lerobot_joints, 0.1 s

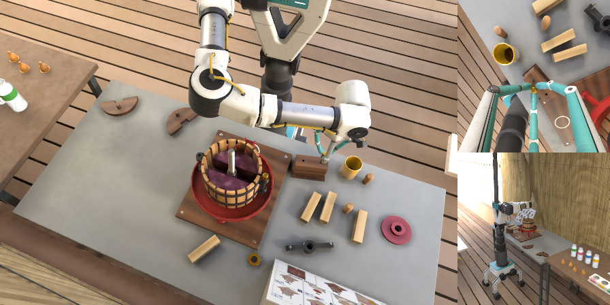R joints 89 -12 -100 94 -94 81 -13, 272 234 136, 0 0 -100, 50 -87 0, 11, tips 0 -11 199, 10 6 199, -12 7 199. Torso joints 345. Base. Camera 855 126 1091, -45 -18 -88, -33 94 -2
{"j1.pos": 88.8, "j2.pos": -11.7, "j3.pos": -99.9, "j4.pos": 94.1, "j5.pos": -94.4, "j6.pos": 81.1, "j7.pos": -13.3, "grip.pos": 6, "thumb_x.pos": 0.0, "thumb_y.pos": -11.1, "thumb_z.pos": 199.1, "index_x.pos": 10.0, "index_y.pos": 5.5, "index_z.pos": 199.4, "middle_x.pos": -11.8, "middle_y.pos": 7.0, "middle_z.pos": 199.1, "t1.pos": 345.4, "forward.pos": 0.0, "left.pos": 0.0, "turn_left.pos": 0.0}

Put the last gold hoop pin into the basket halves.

{"j1.pos": 93.3, "j2.pos": -11.0, "j3.pos": -94.6, "j4.pos": 95.7, "j5.pos": -89.7, "j6.pos": 85.2, "j7.pos": -13.2, "grip.pos": 0, "thumb_x.pos": 0.0, "thumb_y.pos": -5.2, "thumb_z.pos": 197.1, "index_x.pos": 2.1, "index_y.pos": 0.9, "index_z.pos": 196.2, "middle_x.pos": -4.0, "middle_y.pos": 2.1, "middle_z.pos": 196.2, "t1.pos": 345.5, "forward.pos": 0.0, "left.pos": -0.1, "turn_left.pos": 0.0}
